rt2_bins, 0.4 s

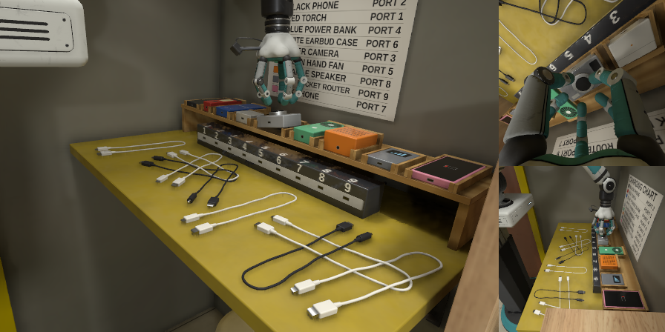R 630 18 175, 1 -12 -99, 100 -2 2, 48, tips 0 -32 146, 30 -10 147, 19 26 146, -19 26 147, -31 -10 146. Base. Camera 28 -582 300, 62 71 -34, 77 -64 5

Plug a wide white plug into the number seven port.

0 129 128 114 113 126 125 176 128 128 128 128 128 128 128 128 128 128 128 128 128 128 128 128 128 128
